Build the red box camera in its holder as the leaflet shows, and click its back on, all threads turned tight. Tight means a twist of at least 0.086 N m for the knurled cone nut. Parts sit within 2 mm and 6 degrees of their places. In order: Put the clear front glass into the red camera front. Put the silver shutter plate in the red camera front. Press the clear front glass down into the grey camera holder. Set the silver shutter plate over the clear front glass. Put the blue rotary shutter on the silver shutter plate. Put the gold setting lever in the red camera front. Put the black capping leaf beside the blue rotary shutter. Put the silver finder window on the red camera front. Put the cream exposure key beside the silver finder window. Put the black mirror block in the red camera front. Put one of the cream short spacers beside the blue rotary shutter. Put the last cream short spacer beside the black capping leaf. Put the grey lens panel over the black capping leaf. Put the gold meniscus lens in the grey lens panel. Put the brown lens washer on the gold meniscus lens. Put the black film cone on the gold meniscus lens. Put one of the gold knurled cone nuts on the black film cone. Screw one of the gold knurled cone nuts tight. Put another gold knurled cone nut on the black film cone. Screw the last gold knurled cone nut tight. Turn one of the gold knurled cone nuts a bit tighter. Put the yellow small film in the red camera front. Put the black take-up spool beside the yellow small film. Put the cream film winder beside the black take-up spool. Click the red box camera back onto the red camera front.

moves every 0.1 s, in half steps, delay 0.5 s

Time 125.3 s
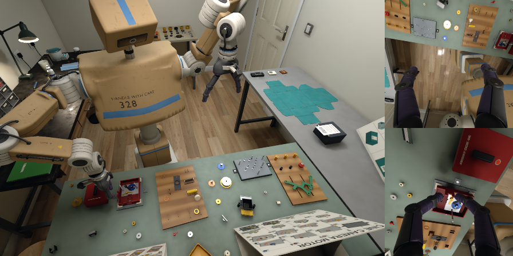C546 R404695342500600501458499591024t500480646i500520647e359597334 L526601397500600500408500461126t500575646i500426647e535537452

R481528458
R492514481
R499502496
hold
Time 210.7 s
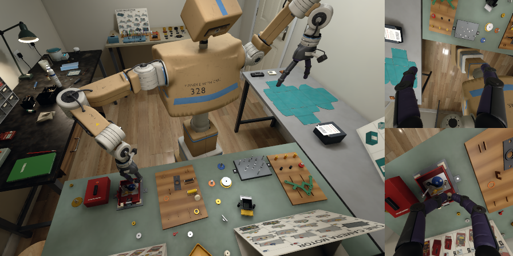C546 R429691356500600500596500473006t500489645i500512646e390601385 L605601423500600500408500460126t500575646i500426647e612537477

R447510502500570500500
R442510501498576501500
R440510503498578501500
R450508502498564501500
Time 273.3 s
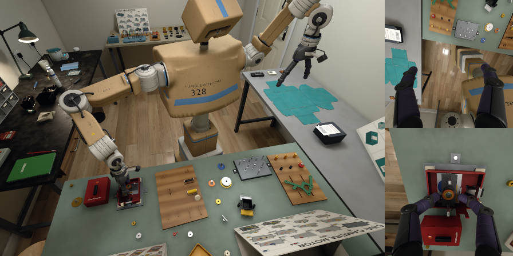C546 R418706357500600500519500402036t500474646i500526646e387606389 L604601423500600500408500460126t500575646i500426647e611537478

R502496496
R503498495
R502498496
hold
hold
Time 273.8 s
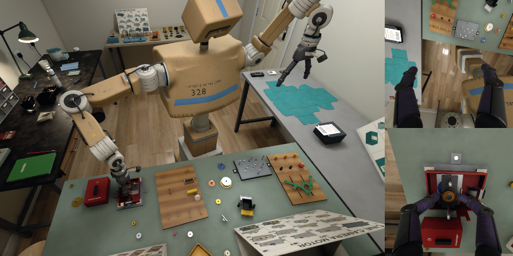C546 R418707357500600500519500402036t500474646i500526646e388606389 L604601423500600500408500460126t500575646i500426647e611537478

hold
R501496502
hold
hold
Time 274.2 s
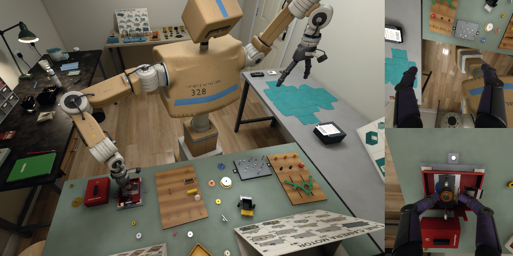C546 R419707356500600500519500402036t500474646i500526646e388606388 L604601423500600500408500460126t500575646i500426647e611537478

hold
R499490506
R499482508
R499464508
R501450504
R503444503
R501450504
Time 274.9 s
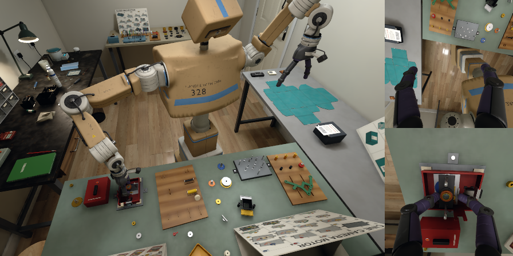C546 R419707355500600500519500402036t500473646i500526646e388606388 L604601423500600500408500460126t500575646i500426647e611537478

R501468502
hold
hold
hold
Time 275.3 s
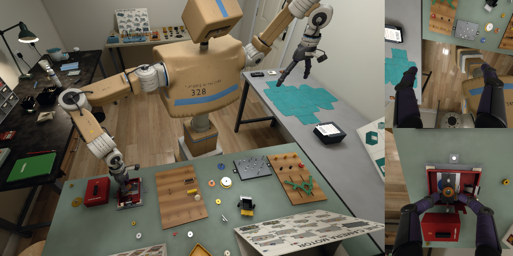C546 R418700356500600500519500402036t500474646i500526646e386605391 L604601423500600500408500460126t500575646i500426647e611537478

B500501501
B504506509
B510517523
B516529538
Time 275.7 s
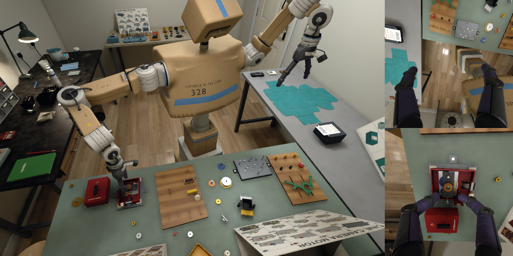C546 R419694356500600500519500402036t500474646i500526646e385603392 L604601423500600500408500460126t500575646i500426647e611537478

R510494502 B521541553
B525548563
B527553569
B528555572
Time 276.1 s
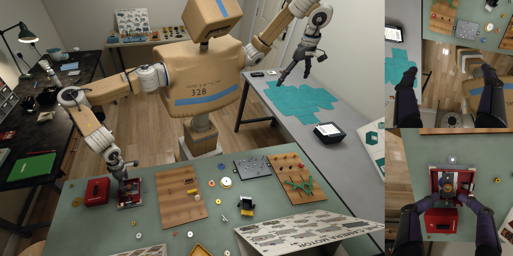C546 R420694355501600500520500402036t500474646i500526646e388603391 L605601424500600500409500459126t500575646i500426647e612537478

B526552568
B523545560
B520537549
B514526533
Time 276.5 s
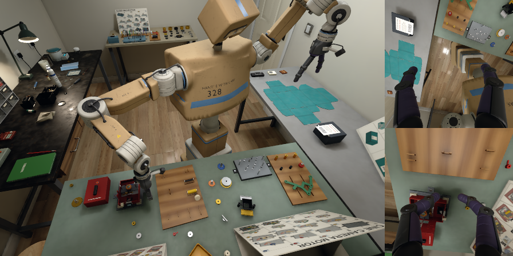C546 R455694343500600500534500406036t500474646i500526646e417603373 L629601437500600500415500447126t500575646i500426647e627538492

B507512516
hold
hold
hold
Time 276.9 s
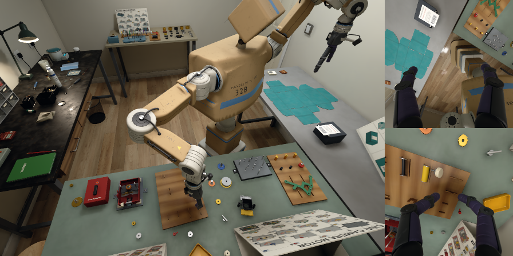C546 R504694334500600500552500414036t500474646i500526646e460603356 L656601460500600500427500431126t500575646i500426647e642537514

hold
hold
hold
hold
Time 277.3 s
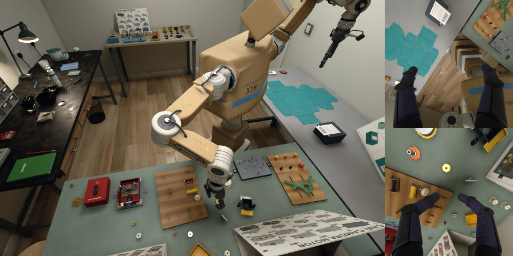C546 R519694333500600500557500418036t500474646i500526646e474603353 L663601469500600500432500427126t500575646i500426647e646537521

hold
hold
hold
R511496504500484500500t500490500i500510500
